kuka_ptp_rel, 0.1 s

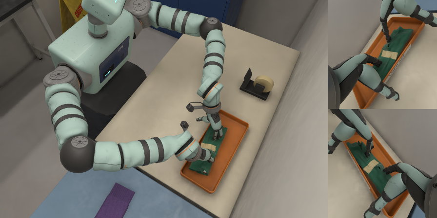R joints 112 61 -102 93 118 -53 50, 585 -132 50, -31 13 -94, 90 34 -26, 81, tips 10 -25 96, 18 94 102, 3 98 104. L joints 100 36 -76 86 100 -86 84, 571 -12 44, -28 1 -96, -93 26 28, 81, tips 13 10 103, 18 -90 104, 4 -89 105. Torso joints 150. Base. Camera 654 -457 883, -28 44 -85, 85 52 -1

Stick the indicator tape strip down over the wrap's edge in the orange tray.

R: PTP_REL {A1 0.12, A2 0.48, A3 -0.15, A4 0.94, A5 -0.50, A6 0.19, A7 0.53}
L: GRIP(80.3)
